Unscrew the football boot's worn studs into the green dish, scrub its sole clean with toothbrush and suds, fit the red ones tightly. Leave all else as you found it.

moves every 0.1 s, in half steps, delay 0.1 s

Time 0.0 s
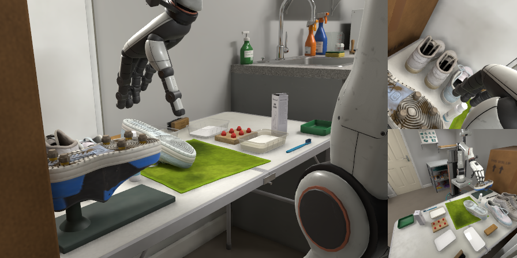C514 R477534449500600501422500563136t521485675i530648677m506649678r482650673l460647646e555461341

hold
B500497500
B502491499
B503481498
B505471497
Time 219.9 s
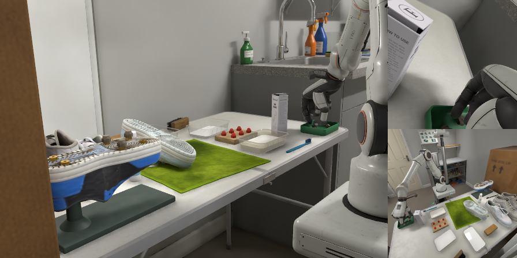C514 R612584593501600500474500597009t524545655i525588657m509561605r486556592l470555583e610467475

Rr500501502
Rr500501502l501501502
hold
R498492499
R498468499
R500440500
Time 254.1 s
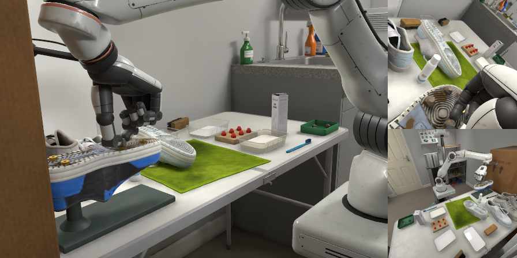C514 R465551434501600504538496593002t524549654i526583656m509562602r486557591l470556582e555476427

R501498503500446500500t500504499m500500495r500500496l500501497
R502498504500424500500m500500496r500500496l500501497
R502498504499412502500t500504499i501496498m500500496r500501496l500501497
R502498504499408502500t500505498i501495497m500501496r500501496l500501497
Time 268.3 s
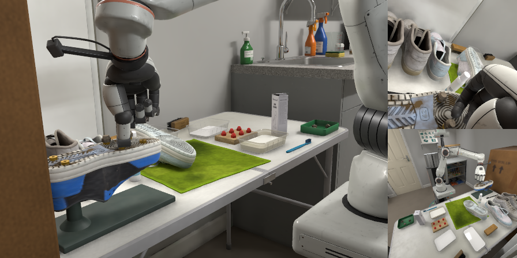C514 R464551434499600504483496598009t525545655i525588656m509562605r486557594l470555584e572467431

Rt500505500i501495500
hold
Ri501495500
Rt500503500i500495500
Ri500495500
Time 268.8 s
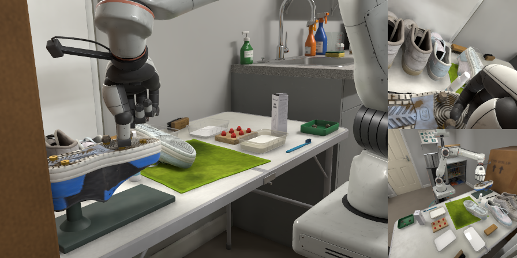C514 R464551434499600504482496598002t525549655i526583657m509562605r486557594l470555584e572467431

R502498501t500499499i500499499
Rt500502498i500497498m500500498r500500498l500500499
Rm500500496r500500496l500501497
R502498501500486500500t500504499i500496499m500500495r500500496l501500496
R502498501500458500500i501495498m500500495r500500496l501501496
R501498503500432500500t501505498m500500496r500500496l501501497
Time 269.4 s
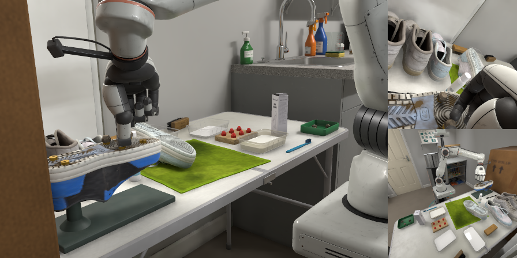C514 R464551434499600504478496598001t524550654i526582657m509562601r486557590l470556581e573466431

R501498503499416502500t501506498i501494497m500500496r500500496l500501497
R499498502499410502500i501493497m500500496r500501496l500501497
R499498502499416502500t501507497m500500496r500501496l500501497
R500500500499424502500m500500496r499501496l500501497
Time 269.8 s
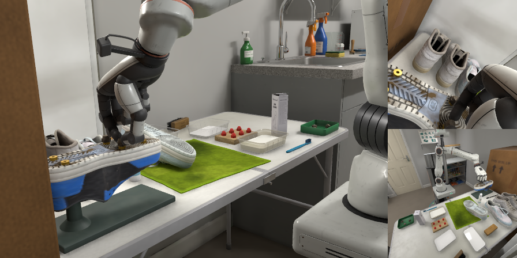C514 R464551435498600503423497563001t524550655i526582657m509562595r486558585l470558576e593461439

R500500500499434502500m500501496r499501497l500501497
R500500500496444502500
R501500498496454502500m500501498r500502498l500501498
R501500498499460502500
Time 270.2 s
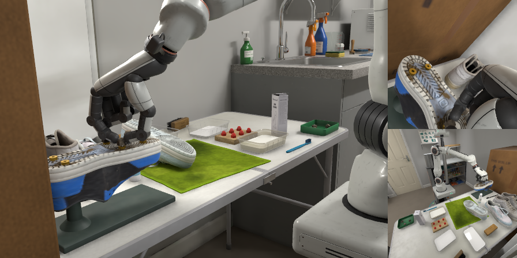C514 R463551435497600501402497521001t524550655i526582657m509563590r486558581l469559573e598460441

R502500501499464502500
R502500501497464501500r499502499
R500500500498464499500
R501500498500464500500
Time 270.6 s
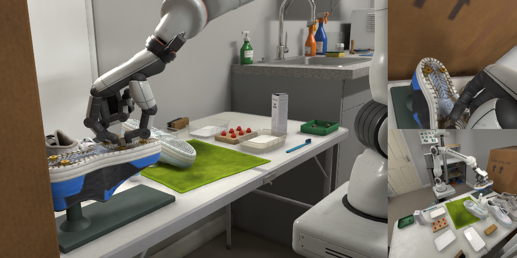C514 R463551435496600501400496496001t524550655i526582657m509564590r486560580l469560572e598460441

R501500498499462502500
R501500498497460501500
R501500498498454499500
R501500498498450499500
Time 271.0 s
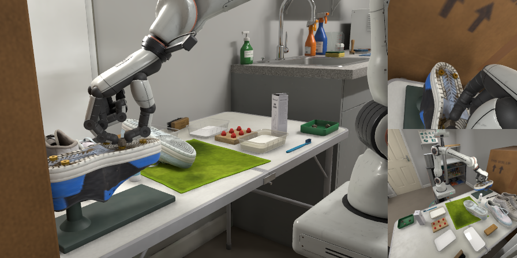C514 R463551435496600500405497468002t523550655i526582657m509564590r485561579l469560572e594461442

R501500498498444499500
R501500498498436499500
R501500498498428499500
R502500497498426499500
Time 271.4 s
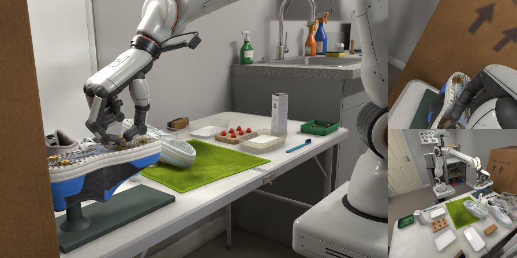C514 R463551434497600499427497431002t523550655i526582657m509564590r485561579l469560572e584463445

R502500497498428499500
R502500497499438497500
R503500499499466497500
hold
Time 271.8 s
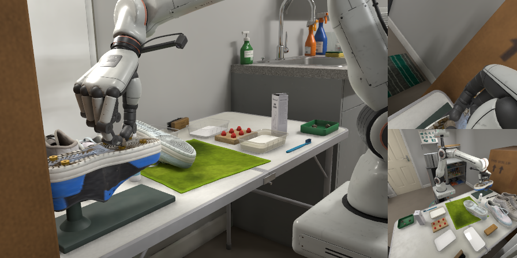C514 R462551434497600497472497404002t524549655i526581657m509564590r485561579l469560572e568468449

hold
R503498499
R503494499
R503490499
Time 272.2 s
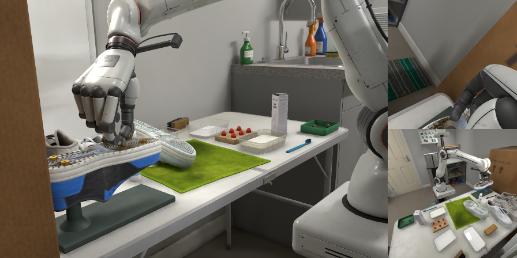C514 R462551433498600497476497403002t524549655i526581657m509564590r485561579l469560572e566469449

R504482500
R509462505503504499500
R517446518501508498500
R545458546500522500500
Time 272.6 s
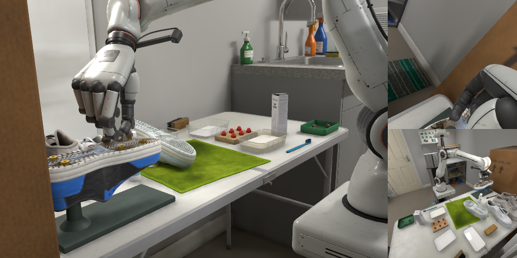C514 R463547434499600497475497403002t524549655i526581657m509564590r485561579l469560572e567468449

R574484575500536500500
R587496588500544500500
R588498591501544498500
R588500591503544499500
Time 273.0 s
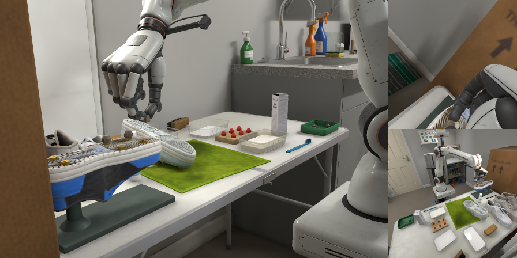C514 R478542450498600497449496414002t524549655i526581657m509564590r485561579l469560572e590461447

R588500591504544498500
R589500589502544497500
R588500591502544497500
R586500590504542498500
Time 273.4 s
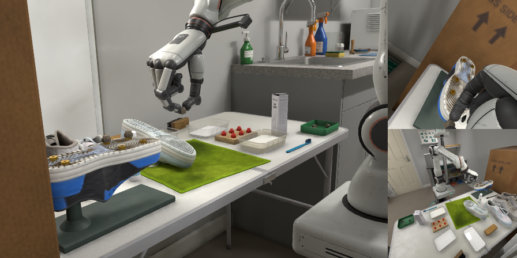C514 R495542467497600498426496433002t524549655i526581657m509564590r485561579l469560572e604460441

R587500592505544496500
R586500590503544495500
R588500591502544497500
R584500589502542497500
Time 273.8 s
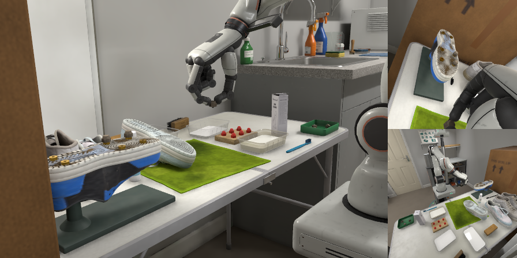C514 R514542486497600499408496461002t524549655i526581657m509564590r485561579l469560572e614461431

R585500591503544495500
R585502591503544495500
R587502592503544495500
R586502590503544495500
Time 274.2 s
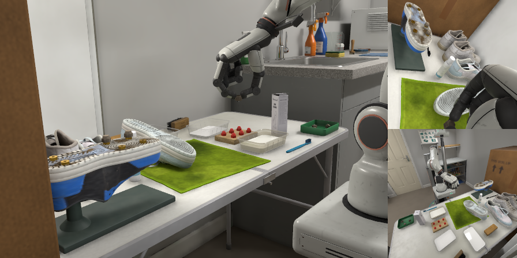C514 R535542508496600499400496497002t524549655i526581657m509564590r485561579l469560572e612463422

R587500592503544495500
R585500591502542497500
R585500591500544496500
R587500592501544494500
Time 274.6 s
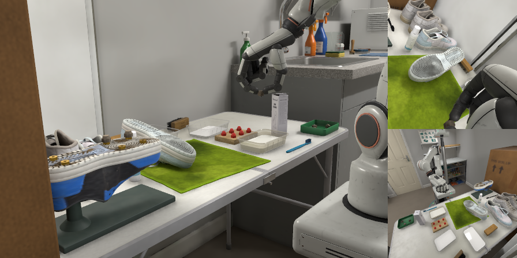C514 R551542525497600500403497526002t524549655i526581657m509564590r485561579l469560572e608462422

R585500591503544495500
R585502591503544495500
R588500593502544497500
R587500592502544497500
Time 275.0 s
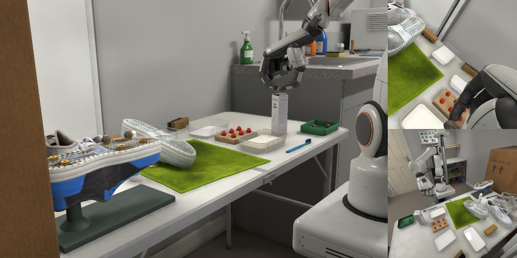C514 R573543547498600500420499560002t524549655i526581657m509564590r485561579l469560572e604461431

R585500591503544495500
R585500591503546495500
R585500591502544497500
R585500591502544497500
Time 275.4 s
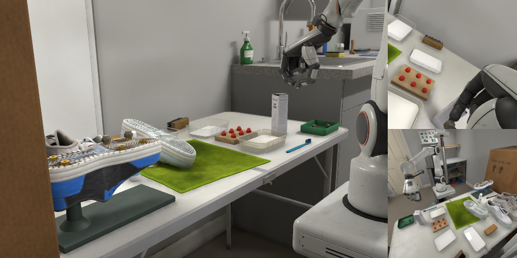C514 R589543564499600500441500581002t524549655i526581657m509564590r485561579l469560572e604460439

R586500594502546497500
R585502591502544497500
R581506589505542496500
R568522577505536496500t502508497
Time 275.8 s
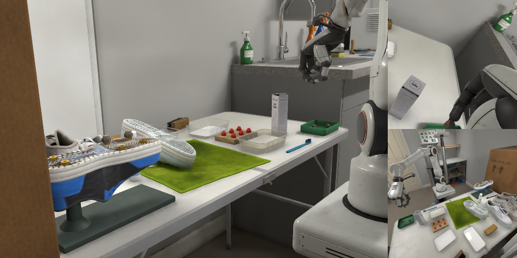C514 R608543583499600499470501595002t524549655i526581657m509564590r485561579l469560572e606461453

R548540555502528497500
R529554534502518497500
R512558514
R502556504
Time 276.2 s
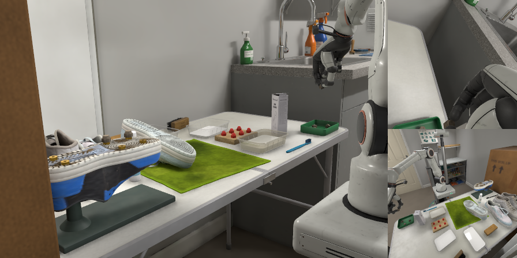C514 R620552596499600499492501600002t525549655i526581657m509564590r485561579l469560572e609464466

R499552502
R497548501t501507497i501495498
R498538499t501506497i501496498m500501499
R498522499
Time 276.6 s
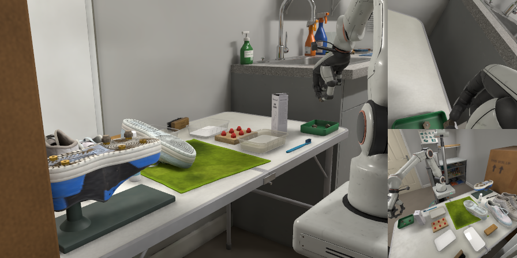C514 R620562596500600500492500600002t525549655i526581657m509564590r485561579l469560572e609464468

R498506499t501504498i500497498m500500501r500500501l501499501
Rm500499503r500499502l501499502
Rm500499503r500499503l501499503
Rm500499503
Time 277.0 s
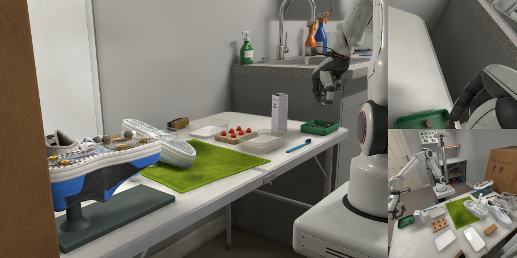C514 R620565596501600500492500600002t525549655i526581657m509564590r485561580l469559573e609465469

hold
hold
R498500496
hold
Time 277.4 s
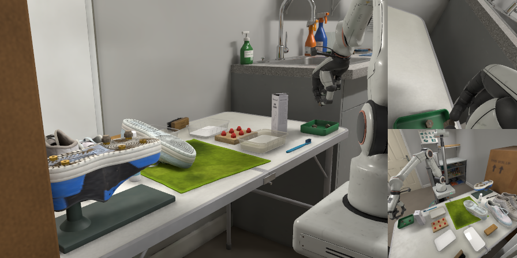C514 R620566596501600500492500600001t525549655i526581657m509563593r486560583l469558575e609465468

R498498499
hold
hold
R508522517
R518548536
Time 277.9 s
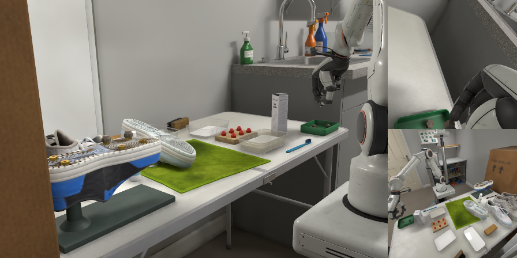C514 R620566596501600500492500600001t525549655i526581657m509563593r486560583l469558575e610465470

R520566540
R515564530i501496498
R510556515t501505498m500501498r500500498l501500499
R502542504t501506497i501495498m500501497r500501498l500501498
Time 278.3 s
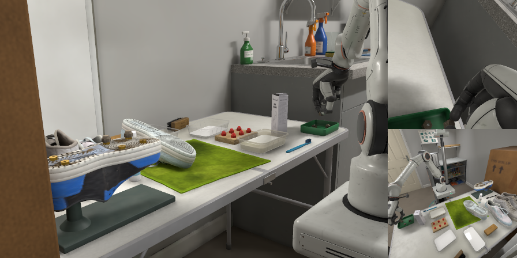C514 R623578604500600499491501600001t525549655i526581657m509563593r486560583l469558575e612469480

R501522498t501507497i501494497r500501497
Rm500500498
R501498498
Rl501500499
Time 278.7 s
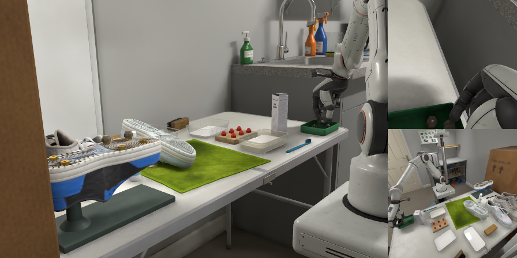C514 R624584604500600500492500600002t525550655i526581657m509564590r486561580l469559573e613471483

Rt500505498i500496498
Rt500502499i500498499l500500501
Rt500499500i500501500l500500501
Rt500498500
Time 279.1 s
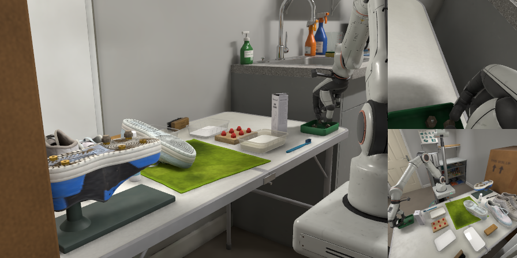C514 R624584604501600500492500600002t525549655i526581657m509564589r486561580l468559573e613471483

Rt500497500i500503500
Rt500497500i499504500m500500501r500500501
Rt500497500i499505500m500499507r500499502l500499502
Rm500499508r500497509l502496505
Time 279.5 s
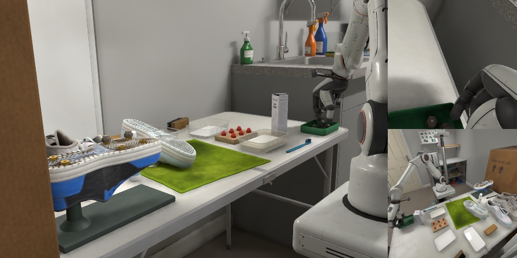C514 R624584604501600500492500600007t525546655i525585657m509563590r486561580l468559573e613471483

Rt500499500m499500509r500499506l502496506
R498498499m499500508r500499504l501499507
Rm500500503r500500503l500500505
Rm500500503l500501504
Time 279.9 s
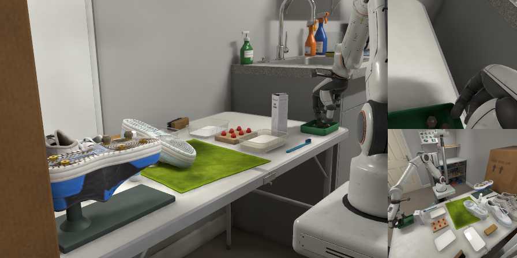C514 R623584604501600500492500600009t525545655i525588657m509562602r486558588l469556582e613471483

Rm500500503r500500503
Rr500500503l501500502
Rm500500502
Rr500499502
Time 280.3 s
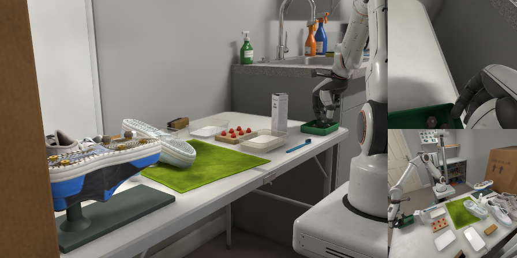C514 R623584604501600500492500600009t525545655i525588657m509562604r486558592l470556585e613471483

hold
Rr500499501
hold
hold
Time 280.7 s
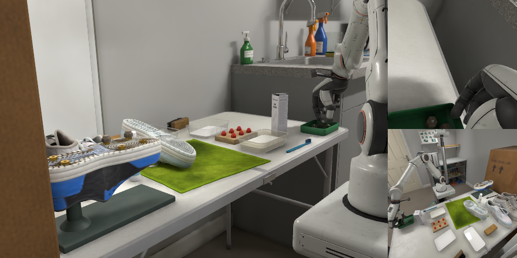C514 R623584604501600500492500600009t525545655i525588657m509562605r486557593l470556585e613471483

hold
hold
hold
R501466498
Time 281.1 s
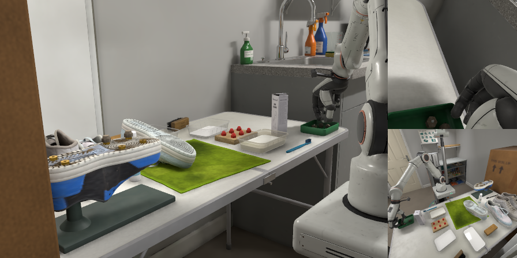C514 R623584604501600500492500600009t525545655i525588657m509562605r486557594l470556585e613471483

R501434498
R499412497
R498412496
R498408499
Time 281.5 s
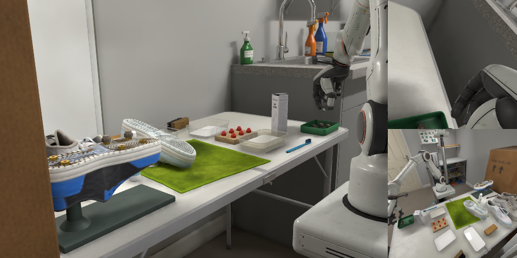C514 R623570604501600501492499600009t525545655i525588657m509562605r486557594l470556585e612468478

R500406500
R498406499
R492406498
R471410494497500501500
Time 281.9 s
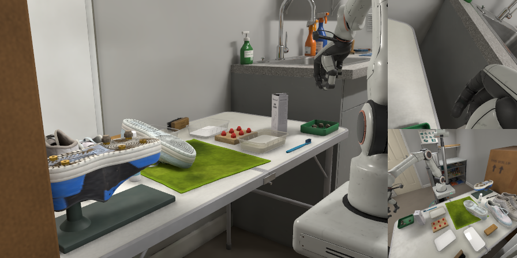C514 R623550604501600501492499600009t525545655i525588657m509562605r486557594l470556585e610466472

R445418490493498503500
R413448485489496503500
R392478481487494502500
R376500476486494503500
